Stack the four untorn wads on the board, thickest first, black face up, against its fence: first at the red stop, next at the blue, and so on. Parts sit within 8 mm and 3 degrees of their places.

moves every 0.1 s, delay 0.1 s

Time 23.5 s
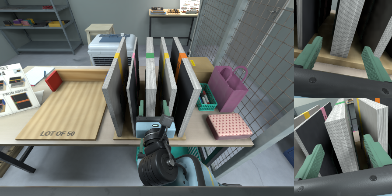C545 R505579328499501600600500501070e569621260 L504650329499500600600500501070e442627235 E500545

hold
hold
R500501510 L501499509
R499501519 L501499520e503497518
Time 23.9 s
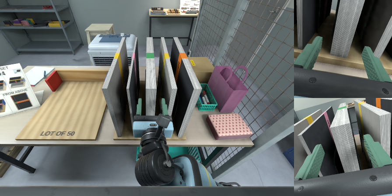C545 R504579329499500600600500501070e569621261 L504650329499500600600500501070e442627236 E500545

R499501528 L501499530e505496525
R499501534 L500499535e508494526
R499501536 L500500537e510493526
R500500536 L500499538e511492527
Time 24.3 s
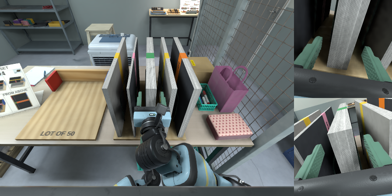C545 R504579339499500600600500501070e569618265 L505650340499500600600500501070e444626244 E500545

R500501534 L501501536
R500499531 L500500532
R500499523 L500500524
R500500515 L499500516
